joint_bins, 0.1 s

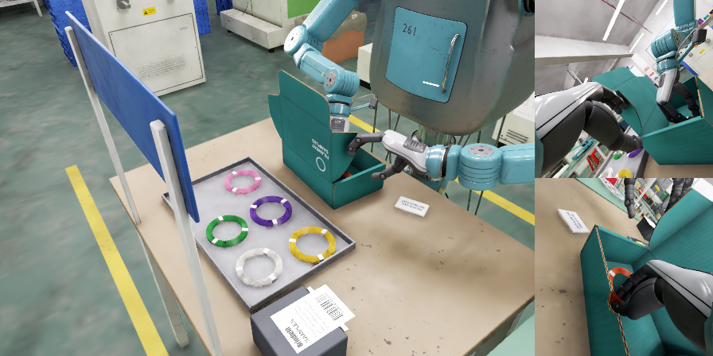R joints 37 31 -74 115 15 -64 42, 360 -23 18, 1 2 -100, 77 63 2, 10, tips 14 33 125, 21 56 125, 5 58 126. L joints 13 52 -37 111 129 -24 -87, 406 111 135, 31 -63 -71, -31 63 -71, 59, tips 15 -10 124, 21 -84 125, 4 -84 125. Torso joints 363. Base. Camera 958 603 657, -41 -68 -61, -83 56 -6

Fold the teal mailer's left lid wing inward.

130 129 128 132 129 124 129 0 128 128 128 128 128 128 128 128 128 123 131 135 127 133 122 124 159 128 128 128 128 128 128 128 128 128 127 128 128 128
